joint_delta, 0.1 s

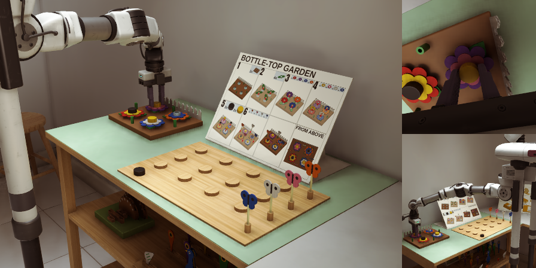R joints 5 87 -112 46 -77 71 149, 892 189 51, 2 -1 -100, 95 -33 2, 30. Torso joints 680. Base. Camera -361 -993 601, 73 57 -37, 61 -79 0

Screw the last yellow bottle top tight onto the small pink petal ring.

R500500500500500500505515 B500500500
